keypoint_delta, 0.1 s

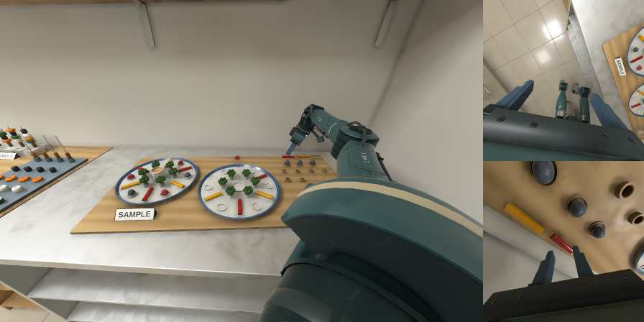R 240 375 706, -29 94 18, -52 0 -86, 35. L -507 57 55, 0 100 0, 66 0 76, 110. Base. Head -49 32. Camera 426, 0 52 85, 100 0 0

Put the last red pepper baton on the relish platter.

R500515499500500500500500500 L500500500 B500500500
